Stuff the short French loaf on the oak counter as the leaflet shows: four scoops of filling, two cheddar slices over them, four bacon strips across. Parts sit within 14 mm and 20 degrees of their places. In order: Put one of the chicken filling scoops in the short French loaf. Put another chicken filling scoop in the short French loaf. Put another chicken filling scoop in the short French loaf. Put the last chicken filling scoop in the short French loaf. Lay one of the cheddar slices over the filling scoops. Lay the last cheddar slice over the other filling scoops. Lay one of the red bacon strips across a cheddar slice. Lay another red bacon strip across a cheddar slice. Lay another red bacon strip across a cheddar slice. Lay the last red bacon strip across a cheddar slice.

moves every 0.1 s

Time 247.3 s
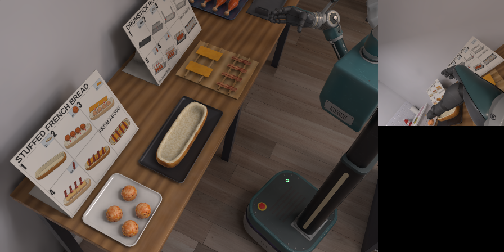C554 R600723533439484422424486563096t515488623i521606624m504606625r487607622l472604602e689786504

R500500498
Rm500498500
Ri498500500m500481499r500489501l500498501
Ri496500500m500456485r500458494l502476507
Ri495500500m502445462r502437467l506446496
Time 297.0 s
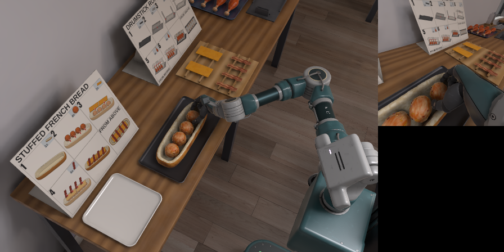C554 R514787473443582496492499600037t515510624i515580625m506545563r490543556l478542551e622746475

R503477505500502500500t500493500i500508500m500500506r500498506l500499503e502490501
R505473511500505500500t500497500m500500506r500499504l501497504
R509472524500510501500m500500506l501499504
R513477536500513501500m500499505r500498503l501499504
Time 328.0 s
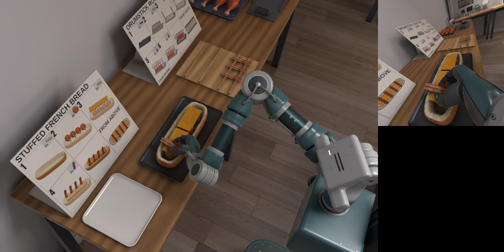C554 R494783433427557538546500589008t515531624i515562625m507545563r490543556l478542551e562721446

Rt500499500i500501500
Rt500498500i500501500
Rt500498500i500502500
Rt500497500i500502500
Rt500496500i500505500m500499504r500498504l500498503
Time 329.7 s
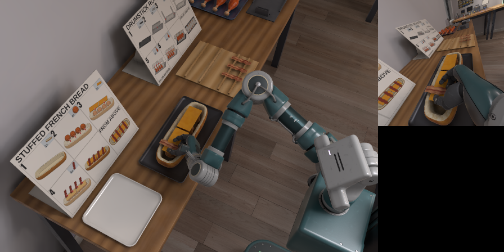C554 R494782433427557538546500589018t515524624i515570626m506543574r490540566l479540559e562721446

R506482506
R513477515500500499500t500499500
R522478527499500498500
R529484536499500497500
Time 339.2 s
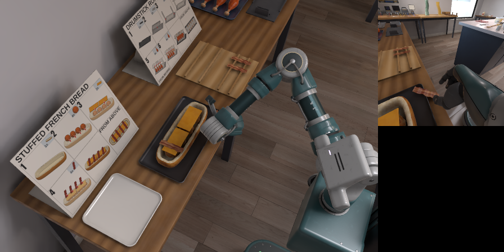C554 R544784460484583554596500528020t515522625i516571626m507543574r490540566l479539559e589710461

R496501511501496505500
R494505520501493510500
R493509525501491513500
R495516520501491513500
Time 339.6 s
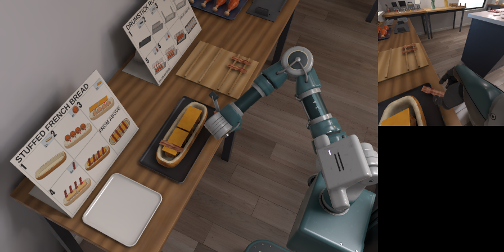C554 R541786468470579553592511537020t515522625i516571626m507543574r490540566l479539559e596711464

R497521511501492511500
R499523503500495507500e508517509
R500520499e503520508
R500513498e500516505
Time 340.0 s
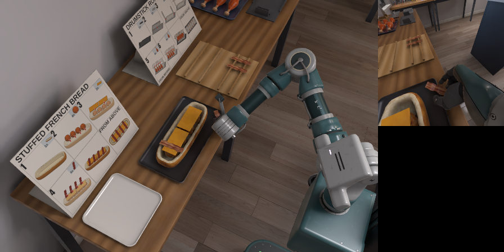C554 R540795471458575551588520543020t515522625i516571626m507543574r490540566l479539559e600718468

R501507499
hold
hold
Ri499501500
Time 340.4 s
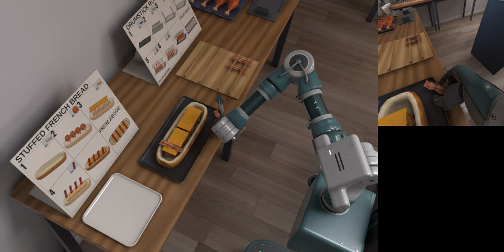C554 R540797471458575551588520543020t515522625i515571626m507543574r490540566l479539559e600720468

hold
Rt500504500i499497500
R501500500t500506500i500491500
Rt500506500i500494500
R501500500t500506500i500494500
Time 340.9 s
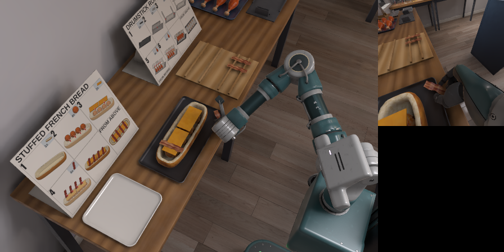C554 R541797472458575551588520543011t515528625i515564626m507543574r490540566l479539559e600720469

Rt500505500i500496500
R501499499t500503500i500498500
R501498499t500504498i501494498
R500492499t501508497i502490497m500500497r500500497l501501498
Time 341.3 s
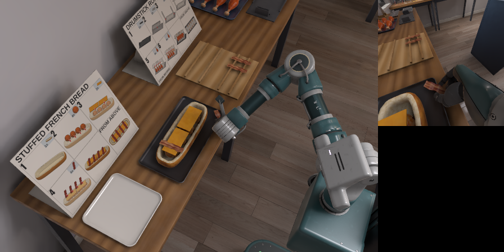C554 R541796472458575551588520543008t515529625i515562625m507543574r490540566l479539559e600720469

R499484498501499500500t500506498i501494498
R497474496501496499500m500500497r500500497l501500497
R494467494501492498500t500501500i500499500m500500497r500500497l500500498
R487462490502486497500t500496502i499505502m500500503r500500503l500500503
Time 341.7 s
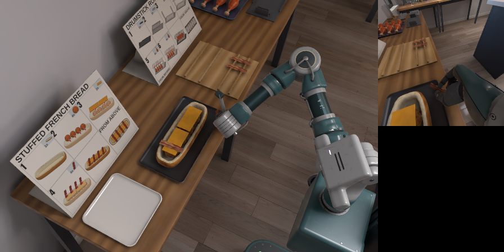C554 R539785470455575548584518551000t515535623i516556624m507544570r490540562l479539556e603716468

R479462485503482496500t500500501i500501500m500500503r500500503l500500503
R469470478504481495500t499498501i499504501m500500504r500500504e485479488
R463480473504481496500e475482485
R465490475504483497500t500499500
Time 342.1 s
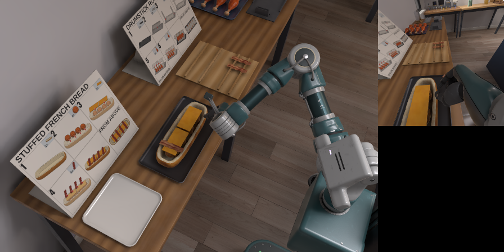C554 R525774461448576538568510572004t515533624i516560625m507543574r490540566l479539559e597708463

R481496486
hold
R502499499500500500500
hold
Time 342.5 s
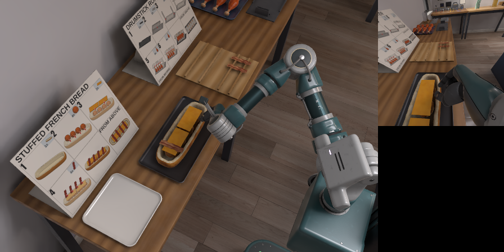C554 R522774459447576537565508576004t515533624i515561625m507543574r490540566l479539559e594707461

hold
R501499498t500499500i500501500
R506500499501503499500t500493500i500507500
R512500499501507499500t500489500i500511500
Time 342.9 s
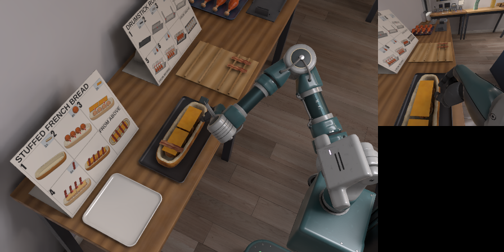C554 R524774459449577539567507574009t515530624i516564625m507543574r490540566l479539559e594707461

R520501498501512498500t500491500
R526503498501515497500
R528506498501517497500
R528508498501518497500
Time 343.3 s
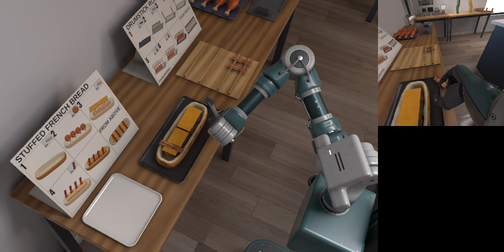C554 R535776459461578549581504558020t515523624i516572625m507543574r490540566l479539559e593707461

R526511498501517497500
R523513499501516496500
R518513499501512497500
R513512499501507499500
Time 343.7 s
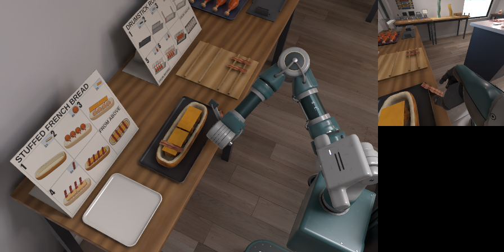C554 R544781459474578557591500541020t515522624i516572625m507543574r490540566l479539559e591711462

R509509498
R505505499
hold
hold
hold
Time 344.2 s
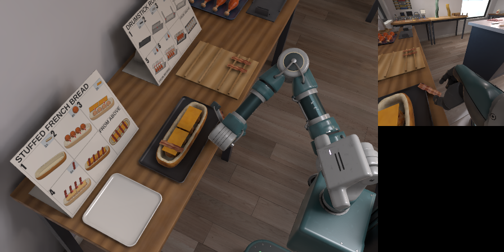C554 R545783459475578557592500540020t515522624i515572625m507543574r490540566l479539559e591712463

R501493499t500494500i499506500
R500487500t500488500i499511500
R497483504499496499500t500483500i500516500
R492483507499492498500t500482500i500517500e510489499
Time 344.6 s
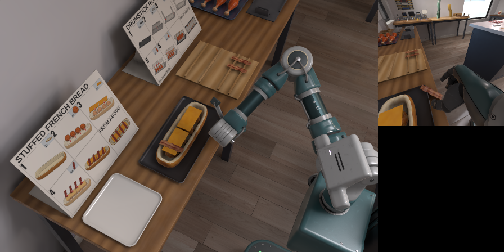C554 R544778461474579555590500543040t515509624i515585626m507543574r490540566l479539559e593710463

R488486510499487496500t500482500i500518500
R485489512499484495500t500484499i500516498
R483493514498482495500t500487499i500511498
R482495514498481496500
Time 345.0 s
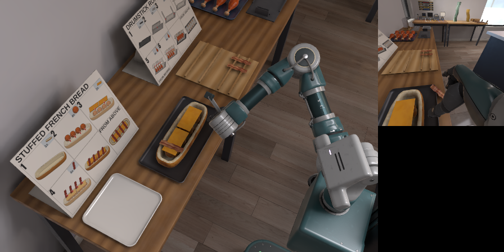C554 R538775466467582546578495563068t515490623i515603625m507543574r490540566l479539559e598707463

R482496514499481496500
R482497513500481495500
R482498513501481495500
R482498513501481496500
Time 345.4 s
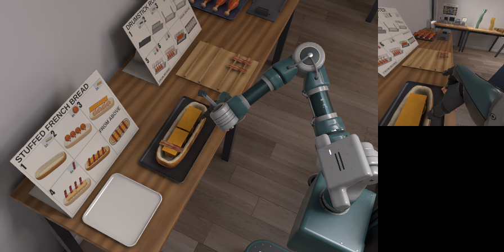C554 R531774472463585538560491579072t515488623i515605624m507543574r490540566l479539559e602707464

R487498513500481496500
R494498511501481495500e523513511
R506498504501482495500e531521514
R517499496501482496500e539524514
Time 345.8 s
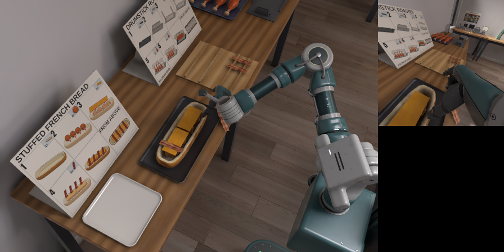C554 R529773476460588527533486593072t515488623i515605624m507543574r490540566l479539559e611712468

R522499492502481497500e543524511
R523500490502481496500e543526509
R522502490502482496500e543530507
R521506491503482496500e542532504
